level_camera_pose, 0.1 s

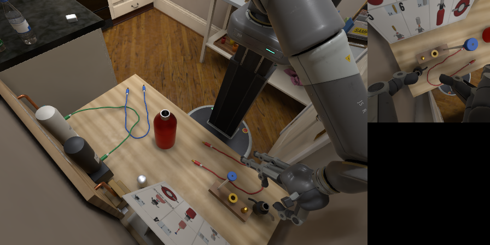R 311 592 126, -25 97 2, -42 -13 90, 46, tips 0 -35 158, 30 125 157, 0 34 160, -30 124 157. Camera 792, 7 84 54, 100 -8 0
R578648282475597502458487590046t500500500i500500500m500500500r500500500

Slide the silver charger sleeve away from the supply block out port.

R566641282487599511489488599046
